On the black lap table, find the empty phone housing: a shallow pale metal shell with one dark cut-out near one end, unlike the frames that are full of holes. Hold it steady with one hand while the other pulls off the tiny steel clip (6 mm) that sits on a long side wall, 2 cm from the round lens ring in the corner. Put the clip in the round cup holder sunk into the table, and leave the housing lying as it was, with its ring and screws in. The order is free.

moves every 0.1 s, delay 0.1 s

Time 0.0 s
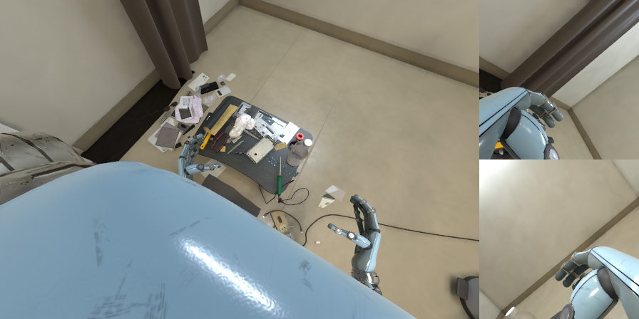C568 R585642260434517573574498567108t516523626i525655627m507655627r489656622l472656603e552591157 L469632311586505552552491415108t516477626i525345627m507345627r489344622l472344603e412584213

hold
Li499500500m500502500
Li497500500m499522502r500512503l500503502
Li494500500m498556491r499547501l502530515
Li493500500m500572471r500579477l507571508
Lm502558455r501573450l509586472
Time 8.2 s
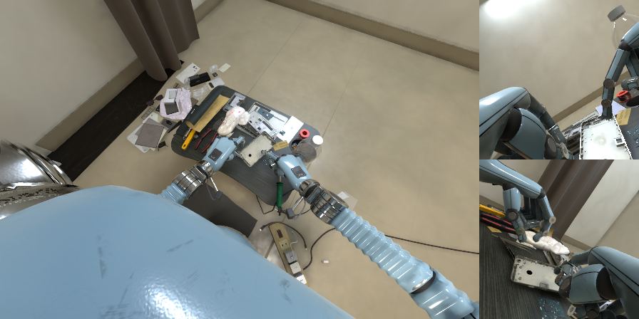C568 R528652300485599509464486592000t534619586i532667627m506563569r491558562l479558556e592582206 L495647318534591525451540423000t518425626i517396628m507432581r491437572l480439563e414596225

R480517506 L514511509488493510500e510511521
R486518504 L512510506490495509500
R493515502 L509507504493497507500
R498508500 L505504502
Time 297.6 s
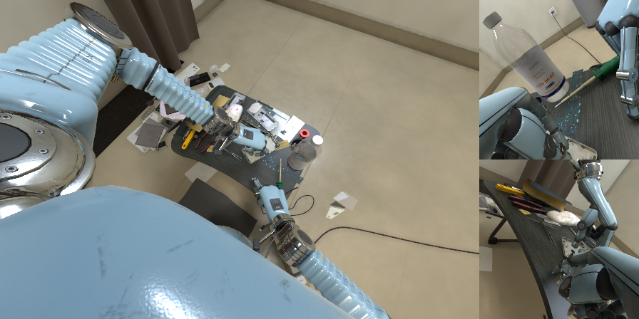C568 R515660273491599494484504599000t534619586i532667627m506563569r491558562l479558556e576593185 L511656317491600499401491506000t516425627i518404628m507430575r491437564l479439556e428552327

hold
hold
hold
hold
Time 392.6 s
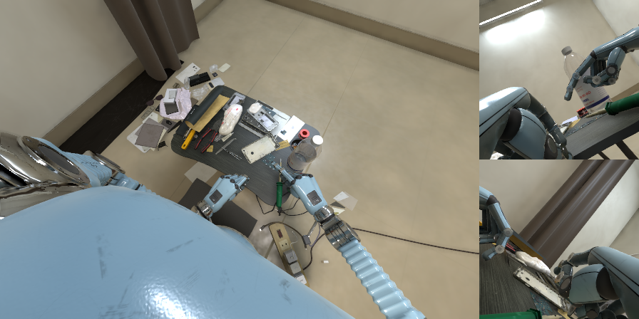C568 R539653289477588541457453577000t534619586i532667627m506563569r491558562l479558556e581589185 L499660285550582528447555435000t518425626i517396628m507431582r491437572l479440563e408594277

L500504501
L500503500
L500502500
hold
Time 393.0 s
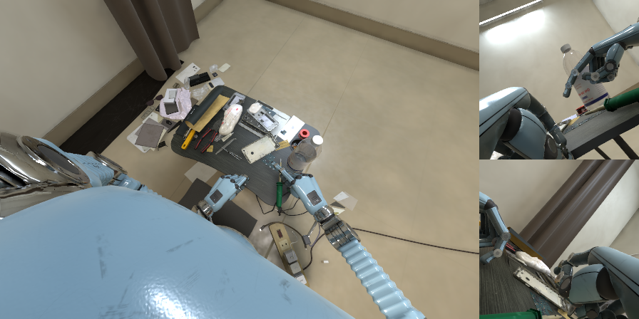C568 R539653289477588541457453577000t534619586i532667627m506563569r491558562l479558556e581589185 L499662286550582528447555435000t518425626i517396628m507431582r491437572l479440563e409595276

hold
L500500500
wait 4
L501500500
hold
L500500501
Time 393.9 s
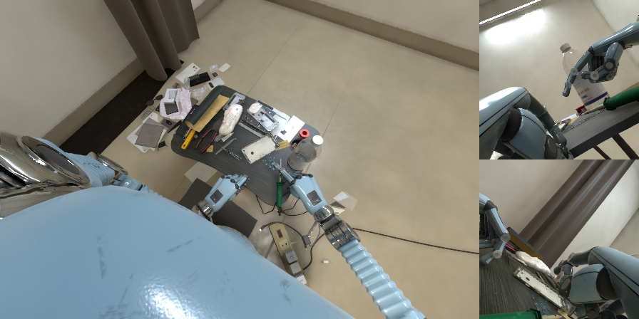C568 R539653289477588541457453577000t534619586i532667627m506563569r491558562l479558556e581589185 L499663286550582528447555435000t518425626i517396628m507431582r491437572l479440563e409595276

L500500501
hold
L501499501t498500500
hold
Lt497500500
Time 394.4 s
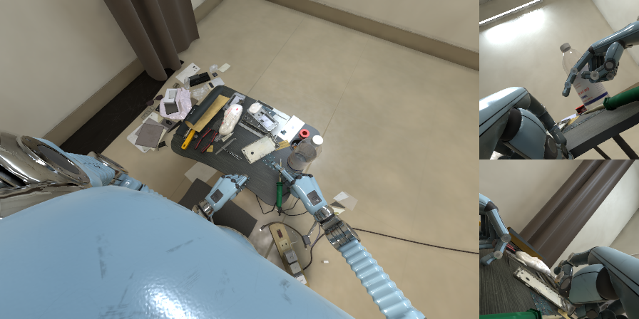C568 R539653289477588541457453577000t534619586i532667627m506563569r491558562l479558556e581589185 L499662286550582528447555435000t518426627i517396628m507431582r491437572l479440563e410595277

Lt497499499
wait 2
L500500500
L500501499
hold
L500501499t498498500
hold
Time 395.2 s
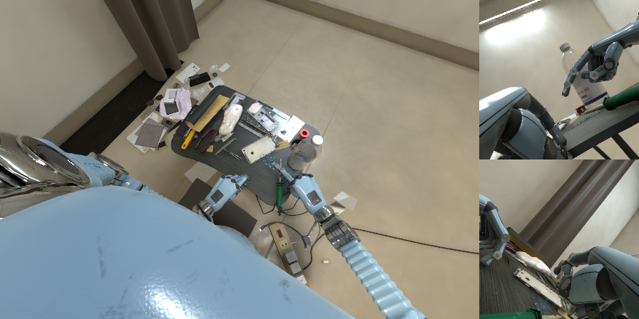C568 R539653289477588541457453577000t534619586i532667627m506563569r491558562l479558556e581589185 L499663286550582528447555435000t516426626i517396628m507431581r491437572l479440563e410596276

L500500499
L499500499e502500502
L499500499
L499500499t499499499
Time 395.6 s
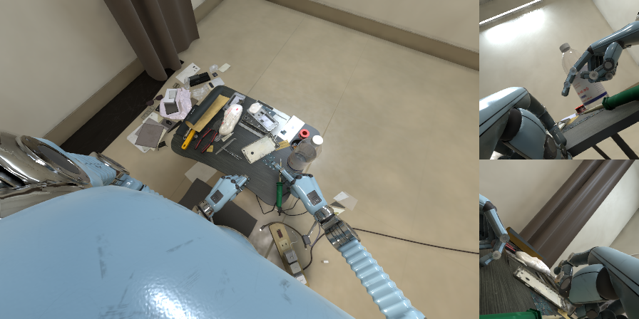C568 R539653290477588541457453577000t534619586i532667627m506563569r491558562l479558556e581589185 L499663286550582529447555435000t516426627i517396628m507430581r491437572l479440563e410596277

hold
Lt500500499
L500500499
hold
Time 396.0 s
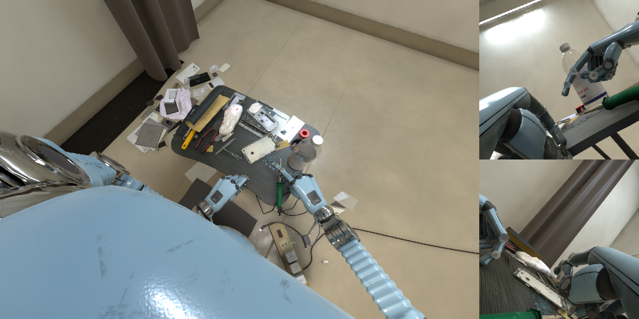C568 R539653290477588541457453577000t534619586i532667627m506563569r491558562l479558556e581589185 L499663285550582529447555435000t517425626i517396628m507430581r491437572l479440563e410596277

Lt499500501
hold
Lt499500500
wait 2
L500499500
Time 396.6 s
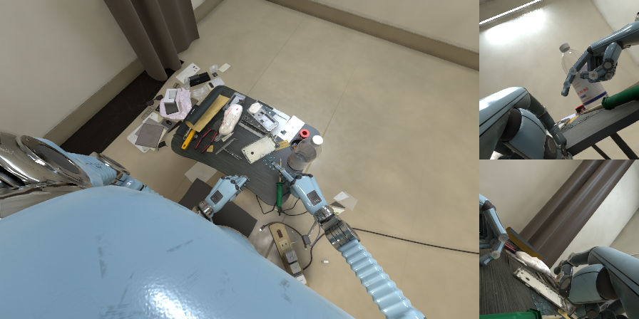C568 R539653290477588541457453577000t534619586i532667627m506563569r491558562l479558556e581589185 L499663285550582528447555435000t517426626i517396628m507430581r491437572l479440563e410596277

L500499501
L500499501500502500500
L500499501500504500500
L500499501500505500500
L500499501500504500500
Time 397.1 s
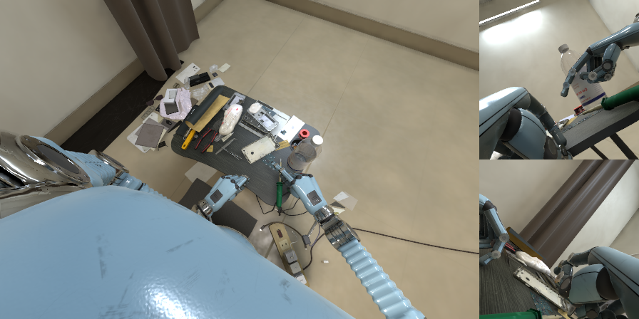C568 R539653290477588541457453577000t534619586i532667627m506563569r491558562l479558556e581589185 L499663285550582527445555437000t517426626i517396628m507430581r491437572l479440563e410595278

hold
hold
hold
L500499501498500501500
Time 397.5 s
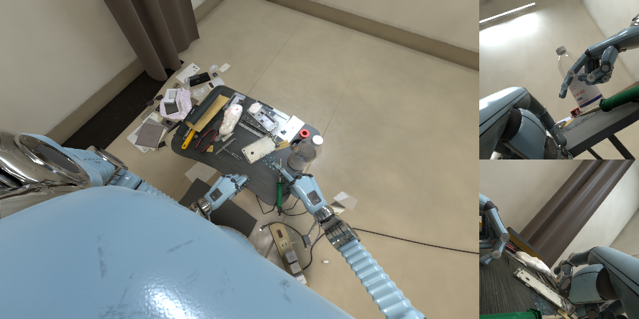C568 R539653290477588541457453577000t534619586i532667627m506563569r491558562l479558556e581589185 L499663286551582525442555439000t517426626i517396628m507430581r491437572l479440563e409594280

L501498501497500503500
hold
L500500500499500501500
hold
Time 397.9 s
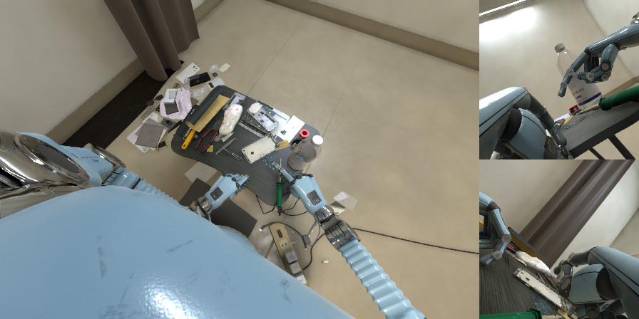C568 R539653290477588541457453577000t534619586i532667627m506563569r491558562l479558556e581589185 L499662286549584523441551438000t517426626i517396628m507430581r491437572l479440563e408593281

hold
L500499500t499496500i500505500
Lt499495500
Lt499495500i500505500
Lt499498500i501505500
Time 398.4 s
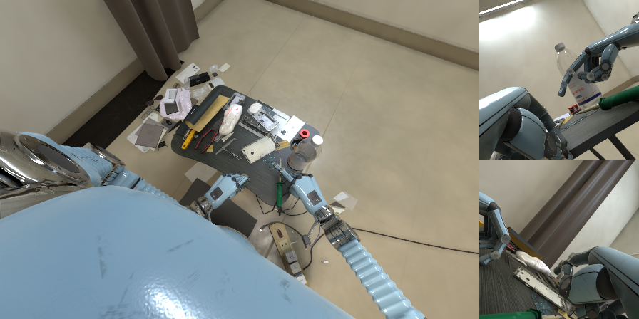C568 R539653290477588541457453577000t534619586i532667627m506563569r491558562l479558556e581589185 L499662286549584522441551437000t517425627i517399628m507429582r491437572l479440563e408593281

Lt499505501i501505500
Lt499495498i500501499
Lt499490497i500503499m500503498r500500498l501500498
Lt499489497i500503499m500501496r500501496l501500496
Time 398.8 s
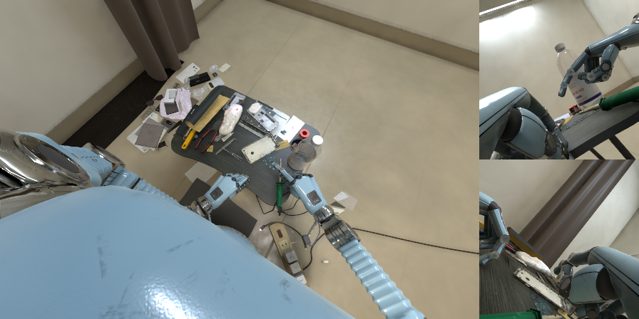C568 R539653290477588541457453577000t534619586i532667627m506563569r491558562l479558556e581589185 L499662286549584522441551437000t517426628i518402627m507429582r491437572l479440563e408593281

hold
Lt499493498m500502496r500500496l501500496
Li500504499m500502496r500500496l501500497
Ll501500497
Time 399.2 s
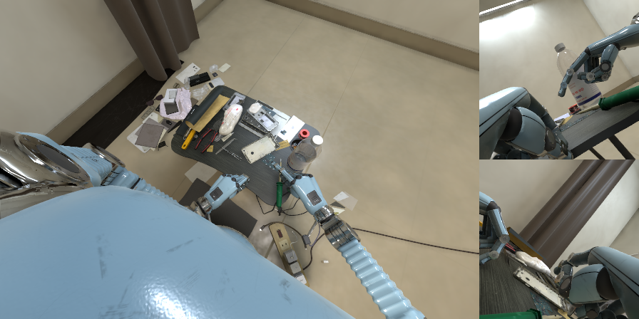C568 R539653290477588541457453577000t534619586i532667627m506563569r491558562l479558556e581589185 L499662286549584522441551437000t518422627i518402627m507427580r491438567l480440558e408593281

Lm500501496r499499497l500499498
hold
hold
Lt499497499i500502500m500501498
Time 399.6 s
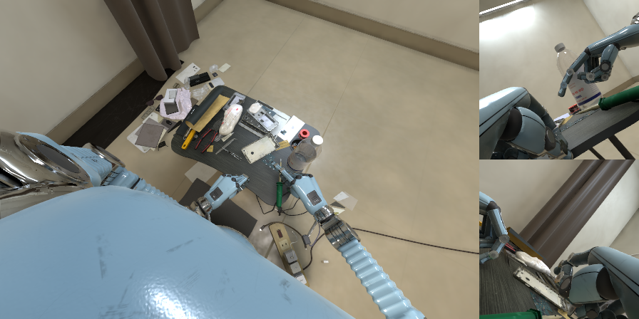C568 R539653290477588541457453577000t534619586i532667627m506563569r491558562l479558556e581589185 L499662286549584522441551437000t518421627i518403627m507426579r491437564l479438555e408593281

Lt500501500i500501500m500501500r500501501
Lt500502500i500498500
Lt499505501i499496500
Lt499508500i499492500m500501500r500500502l501500502
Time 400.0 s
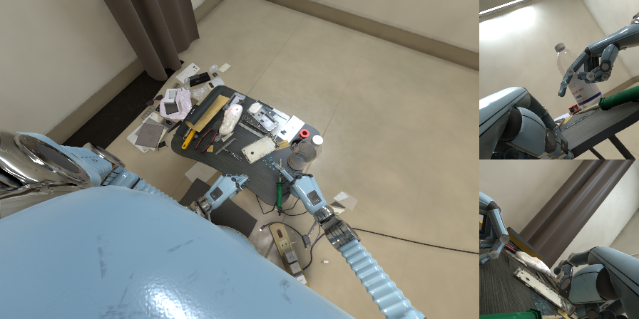C568 R539653290477588541457453577000t534619586i532667627m506563569r491558562l479558556e581589185 L499662286549584522441551437000t518423627i518401627m507427580r491438565l479438556e408593281

Lt499508499i499493500m500502500r500500503l500500502
Lt499505499m500502500r500498504l500500502
Lt499501500m500502500r500499504l501500502
Lt499499500m500502501l501500502
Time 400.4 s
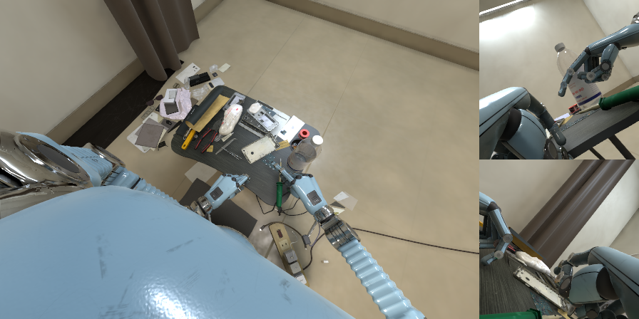C568 R539653290477588541457453577000t534619586i532667627m506563569r491558562l479558556e581589185 L499662286549584522441551437003t517430626i517394627m507429580r491437568l479439558e408593281

Lr500500503l501500502
Li499499501m500501501l500500502
Lm500501501
L500499500l501500502
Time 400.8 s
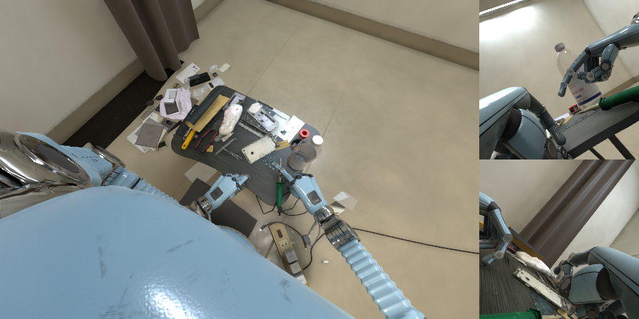C568 R539653290477588541457453577000t534619586i532667627m506563569r491558562l479558556e581589185 L499662286549584522441551437001t516429626i516393627m507431581r491437572l479439561e408593281

hold
hold
Ll500501501
hold
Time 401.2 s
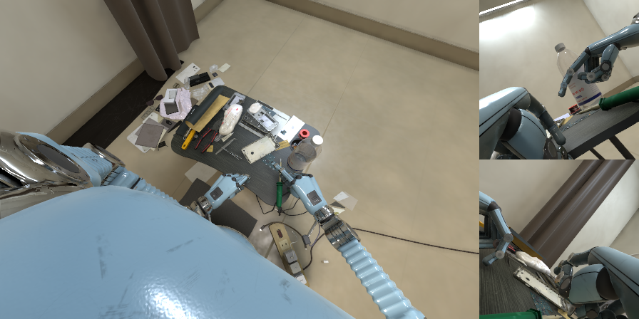C568 R539653290477588541457453577000t534619586i532667627m506563569r491558562l479558556e581589185 L499662286549584522441551437001t516429626i516392628m507431581r491437572l480439562e408593281

hold
R492496505496498499500 Ll501500500
R482492510493497497500
R474490515490496496500
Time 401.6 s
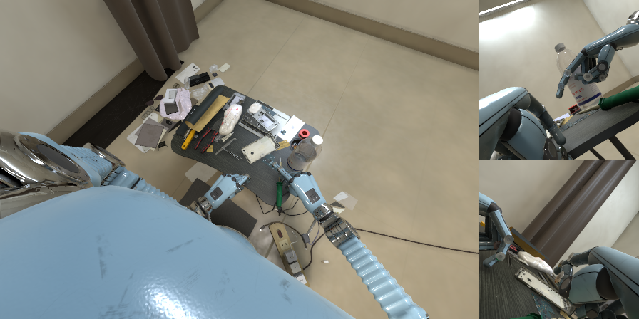C568 R536652291477590538455456578000t534619586i532667627m506563569r491558562l479558556e583588186 L499662286549584522441551437001t516430626i516392628m507431581r491437572l480440563e408593281

R470489518488495495500
R469490522487494495500
R470493523487494495500
R476496520489495495500
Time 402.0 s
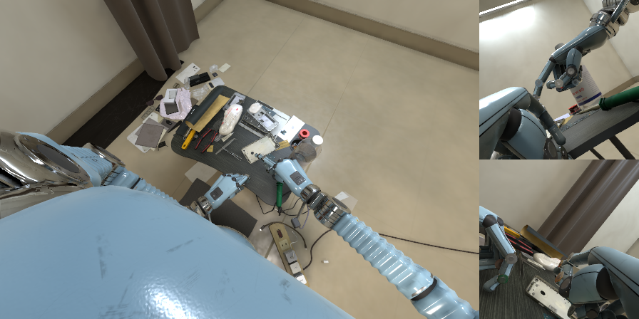C568 R524649299482596520447474580000t534619586i532667627m506563569r491558562l479558556e591582203 L499662286549584522441551437001t516430626i516392628m507431581r491437572l480439563e408593281

R482498517492496496500
R486499513494497498500
R491500509495498498500
R495500505
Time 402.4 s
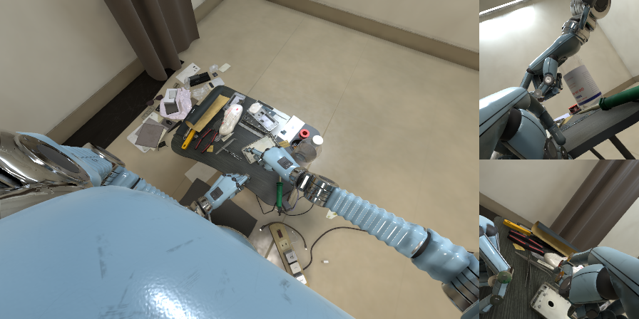C568 R516649305487599507441486580000t534619586i532667627m506563569r491558562l479558556e594576225 L499662286549584522441551437001t516430626i516392628m507431581r491437572l480439563e408593281

hold
hold
R500499500
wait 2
L499500500502499501500
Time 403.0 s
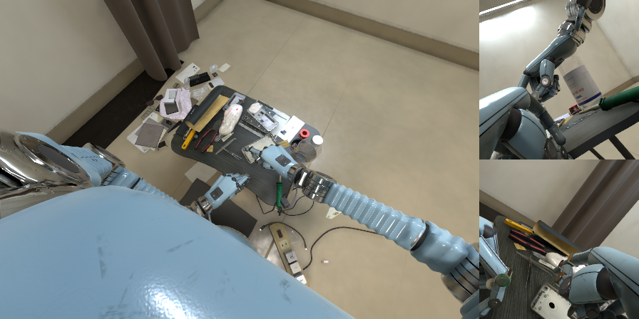C568 R516649305488599506441488580000t534619586i532667627m506563569r491558562l479558556e594575228 L499662286549584522441551437001t516430626i516392628m507431581r491437572l480439563e408593281

L499500500504498503500
L499499500504498503500
L499499500504498503500t500496500
L499500500504498503500t500494499i501503499m500500499r499500499l500500499
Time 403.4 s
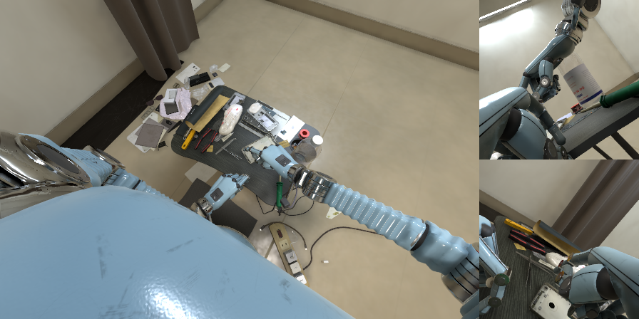C568 R516649306488599506441488580000t534619586i532667627m506563569r491558562l479558556e594575228 L499662286545585528441552438001t516429626i516392628m507431581r491437572l480439563e408593280

L499501500504498503500t500497500i501504500m500500501l501500500
Lt500496499i501503499m500501499r500500498l500500499
Lm500501496r500500497l501500497
Lt499499500i499501500m500501500r500499500l500500501
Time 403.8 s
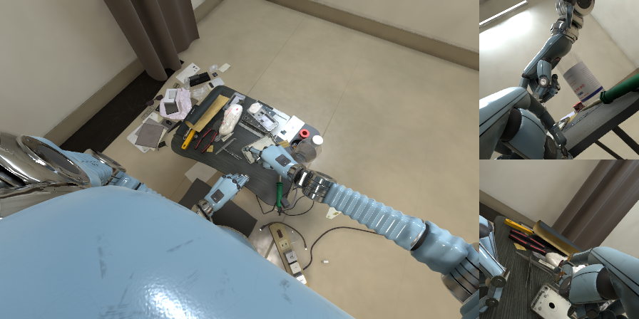C568 R516649306488599506441488580000t534619586i532667627m506563569r491558562l479558556e594575228 L498662287542585532440552439000t517426626i517395627m507430581r491437571l479439562e408594278

Lt499500500r500500501
hold
Li500501500
Ll501500500
hold
L500500500
hold
L500500500501500500500
L500500499502500499500
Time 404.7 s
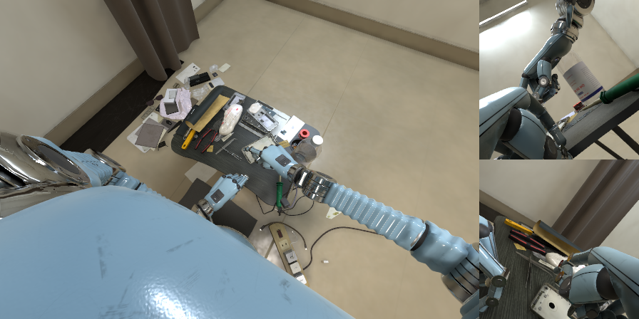C568 R516649306488599506441488580000t534619586i532667627m506563569r491558562l479558556e594575228 L498663287542585532440552439000t517426627i517395627m507431581r491437571l479439563e408594278

L500500499502500498500
L499500499
hold
hold
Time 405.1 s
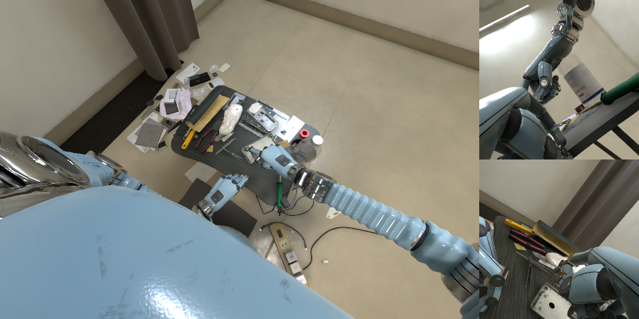C568 R516649305488599506441488580000t534619586i532667627m506563569r491558562l479558556e594575228 L498663286543583534441555441000t517426627i517395627m507431581r491437571l479440563e409595277

hold
hold
hold
L500500501
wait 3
Lt500494500i501505500
hold
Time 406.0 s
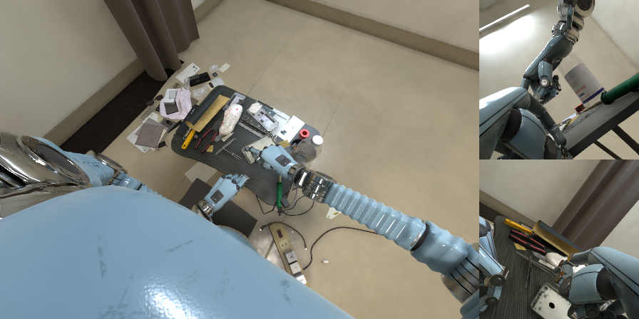C568 R516649306488599506441488580000t534619586i532667627m506563569r491558562l479558556e594575228 L498663287543583534441555441000t517426627i517395627m507431581r491437571l479440563e409595277

Lt499496499i500505500
Lt499504500i500505500
Li500505500
Li501505500
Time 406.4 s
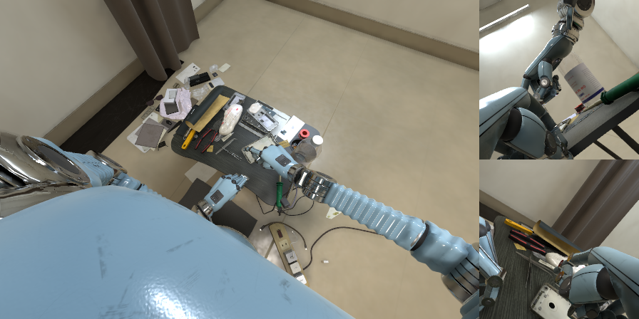C568 R516649306488599506441488580000t534619586i532667627m506563569r491558562l479558556e594575228 L498663287543584534441555441000t517426627i517400628m507430581r491437571l479440563e409595277

Lt499500500i500502499
Lt499497500i500503499m500500497r500500497l501500497
Lm500501496r500501496
Lt499497499m500501496r500500496l501500496
Lm500501496r500500496l501500497
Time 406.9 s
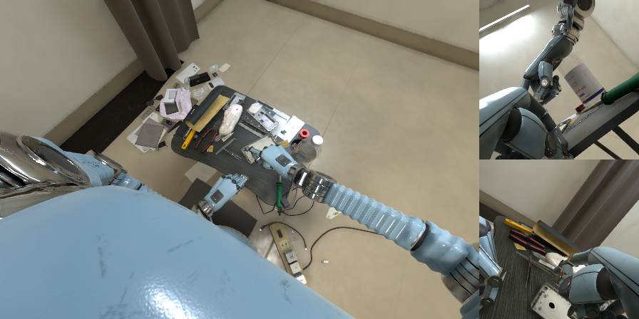C568 R516649306488599506441488580000t534619586i532667627m506563569r491558562l479558556e594575228 L498663287543583534441555441000t517428628i518402627m507430580r491438569l480439560e409595277

Lm500501496l500500497
Lr499499497l500499497
Lm501501496
Lr499499498
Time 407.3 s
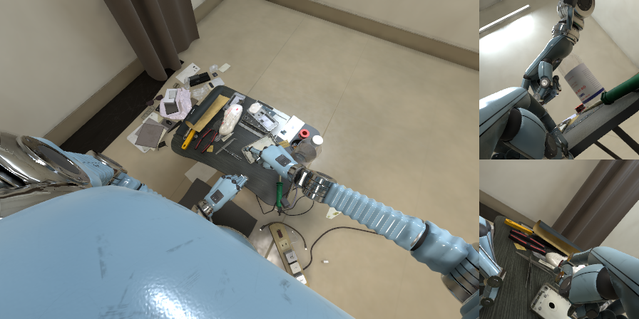C568 R516649306488599506441488580000t534619586i532667627m506563569r491558562l479558556e594575228 L498663287543583534441555441000t518426627i518402627m507430579r491438565l479439556e409595277

hold
Lm500501496
hold
hold
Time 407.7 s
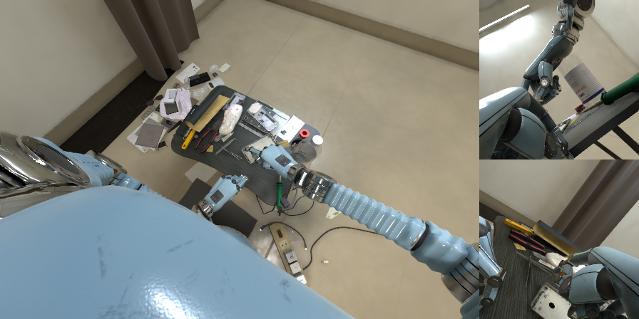C568 R516649306488599506441488580000t534619586i532667627m506563569r491558562l479558556e594575228 L498663287543583534441555441000t518426627i517402627m507430579r490437564l479438555e409595277

Lm500501496
Lm500501496
Lm500501496
hold
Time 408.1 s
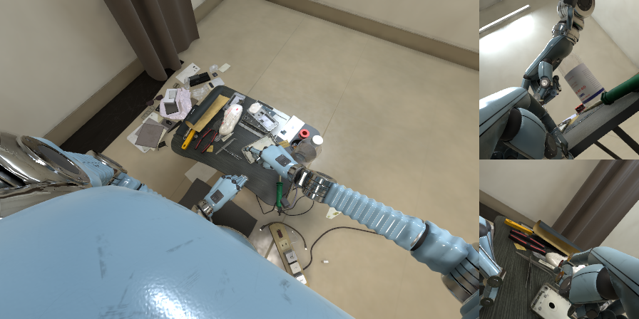C568 R516649306488599506441488580000t534619586i532667627m506563569r491558562l479558556e594575228 L498662287543583534441555441000t517426627i517402627m507430576r490437564l479438555e409595277

Lm500502497
hold
L500500500
L500499500
hold
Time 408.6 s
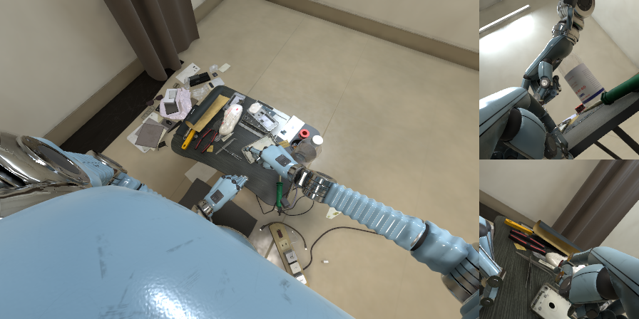C568 R516649306488599506441488580000t534619586i532667627m506563569r491558562l479558556e594575228 L498662287543583534441555441000t517427627i517402627m507431574r490437564l479438555e409595277

L500499500t499498499i501506499
Lt500496498
hold
Lm501501498r500499499
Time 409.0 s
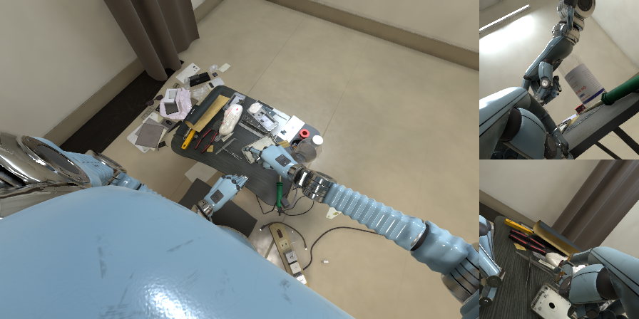C568 R516649306488599506441488580000t534619586i532667627m506563569r491558562l479558556e594575228 L498662287543583534441555441000t517425627i518406627m507431574r490437564l479438555e409595277

L500500500t499498499l501500499
hold
hold
R510495491 L496493496498500502500i500501500l501501500
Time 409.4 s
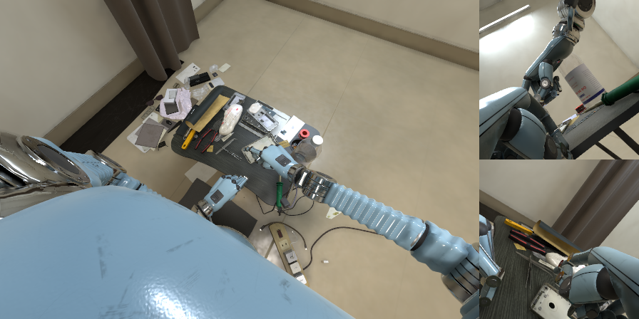C568 R516649306488599506441488580000t534619586i532667627m506563569r491558562l479558556e594575228 L498662287543583534441555441000t517424626i518406627m507432573r491437563l479438555e409595277

R521491481500501500500 L491486492495500505500t499500501i499495500m500500502r500500503l501501503
R529489472501502500500 L487484491493499508500t499505503i498487501m500500507r500500506l501501504
R533489465502503500500 L486487492491498511500t499505502i498486501r500500506l500500503e482482507
R534488460502505500500 L486490492489498512500r499500506l500500502
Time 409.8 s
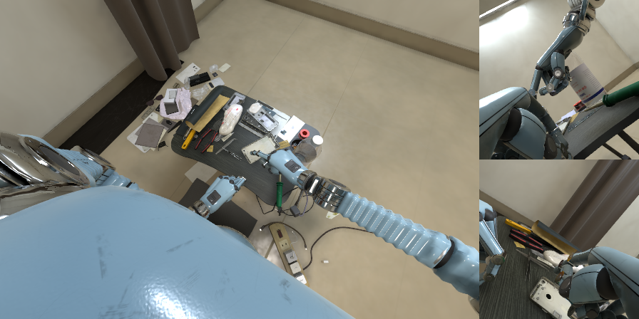C568 R523646298488599507442487581000t534619586i532667627m506563569r491558562l479558556e599571219 L494658284536589529438546437000t517427627i517401627m507430574r491437566l479439557e403590278

R533490458502506500500 L486493493489498512500m500501505r499500503l500500502
R532491457503507501500 L487496494489499512500t499499500l501500502
R531492455504508500500 L488497495489499512500t499498500i500499500m500501505l501500502
R529493454504508500500 L488499496490498512500t499499500l501500502
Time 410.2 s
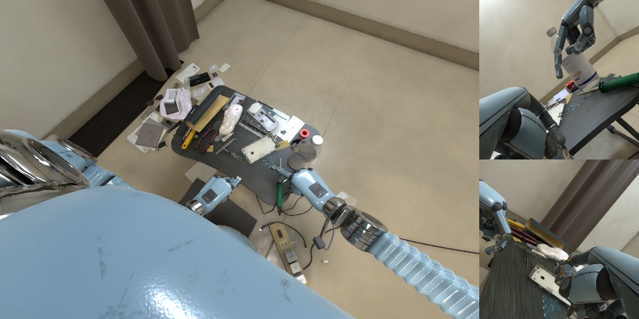C568 R538641281488599512449484585000t534619586i532667627m506563569r491558562l479558556e602564193 L488655280518597514433522429003t517430628i516392628m507430578r490437571l479439560e397583282

R528494454504508500500 L489500496490498512500
R528495453504509500500 L489502496489498512500e501493513
R527495454504510500500 L489502497489498512500
R523497462504508499500 L491502497491499510500
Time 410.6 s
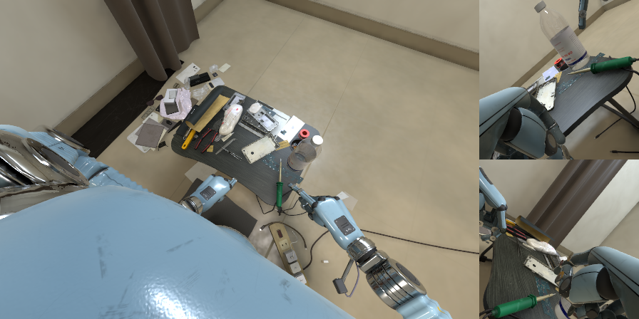C568 R550637261489598519460478589000t534619586i532667627m506563569r491558562l479558556e593558163 L482656278500600497433498425005t518431629i516391628m507429579r490437572l479439562e395579286

R517498472503506499500 L493502498493499508500
R509499485 L495503499495499506500
L496502500497500504500m500501501
L498501500498500502500
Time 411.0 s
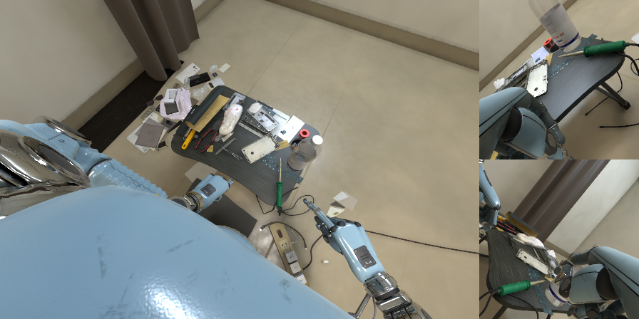C568 R558636250491597524468474591000t534619586i532667627m506563569r491558562l479558556e583554149 L478657276488598486436481426005t518431629i516391628m507429579r490437572l479439562e396578289

hold
hold
hold
hold
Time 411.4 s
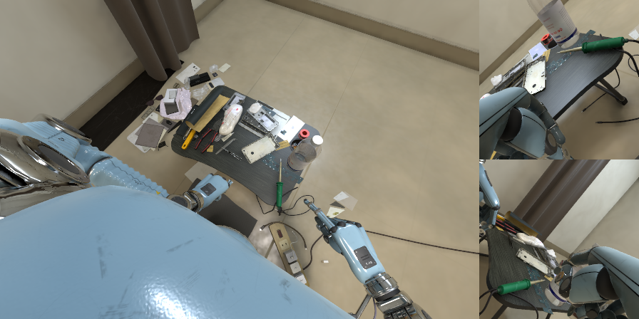C568 R558636249492597524468475591000t534619586i532667627m506563569r491558562l479558556e582554149 L477657276486598484436479426005t518431629i516391628m507429579r490437572l479439562e396577290

hold
hold
hold
hold
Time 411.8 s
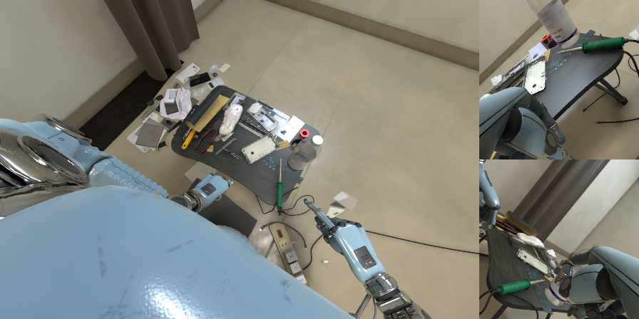C568 R558636249492597524468475591000t534619586i532667627m506563569r491558562l479558556e582554149 L477657276486598484436479426005t518431629i516391628m507429579r490437572l479439562e397577290

hold
hold
hold
hold
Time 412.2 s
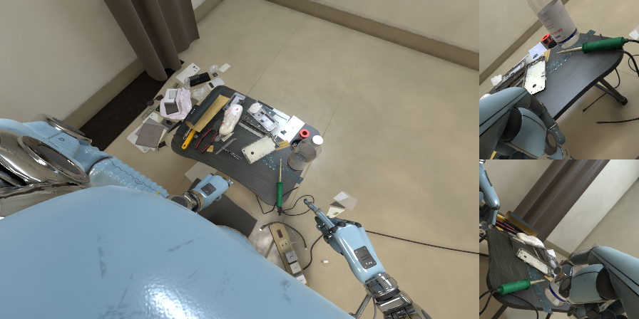C568 R558636249492597524468475591000t534619586i532667627m506563569r491558562l479558556e582554149 L477657276486598484436479426004t518431629i516391628m507429579r490437572l479439562e396577290

hold
hold
hold
hold
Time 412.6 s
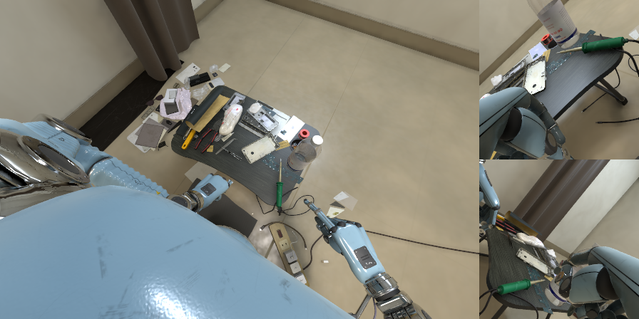C568 R558636249492597524468475591000t534619586i532667627m506563569r491558562l479558556e582554149 L477657276486598484436479426004t518431629i516391628m507429579r490437572l479439562e397577290

hold
hold
hold
hold
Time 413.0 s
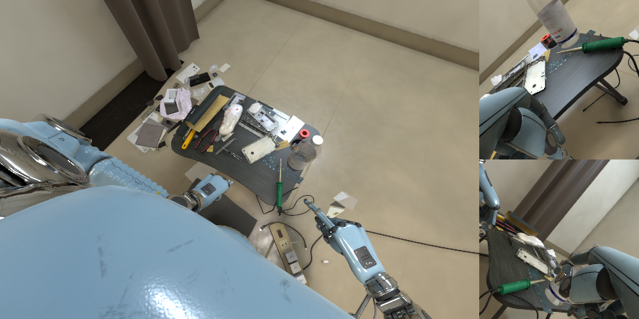C568 R558636249492597524468475591000t534619586i532667627m506563569r491558562l479558556e582554149 L477657276486598484436479426004t518431629i516391628m507429579r490437572l479439562e396577290

hold
hold
hold
hold
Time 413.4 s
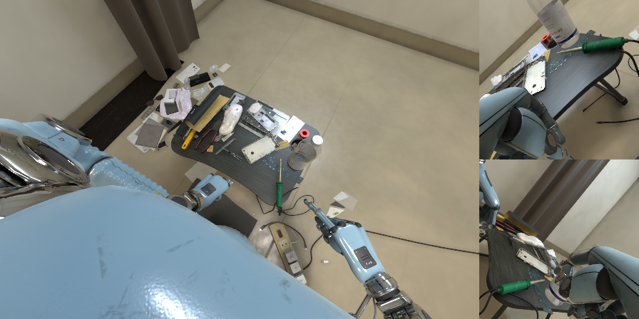C568 R558636249492597524468475591000t534619586i532667627m506563569r491558562l479558556e582554149 L477657276486598484436479426004t518431629i516391628m507429579r490437572l479439562e397577290

hold
hold
hold
hold
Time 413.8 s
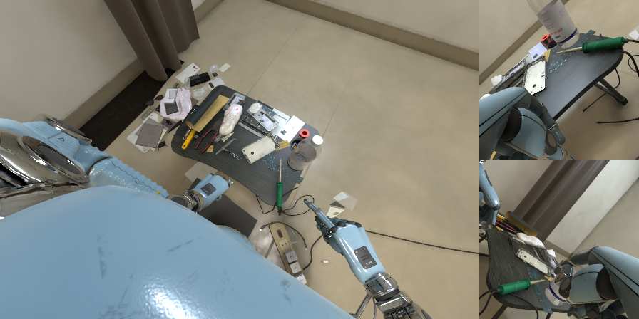C568 R558636249492597524468475591000t534619586i532667627m506563569r491558562l479558556e582554149 L477657276486598484436479426004t518431629i516391628m507429579r490437572l479439562e396577290

hold
hold
hold
hold
